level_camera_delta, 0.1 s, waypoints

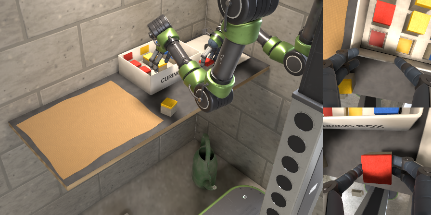R 212 921 1465, -32 95 -6, 60 25 76, 45, tips 0 -30 144, 12 32 146, -12 32 146. L 8 890 1399, -18 97 15, 63 0 78, 64, tips 0 41 146, 12 -40 146, -12 -40 146. Base. Camera 1025, 1 63 78, 100 -1 0

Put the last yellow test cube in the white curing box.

R422448492501499500486t500531489i500473492m500473492 L524520414493492491501t500499500i500500500m500500500 B499500500
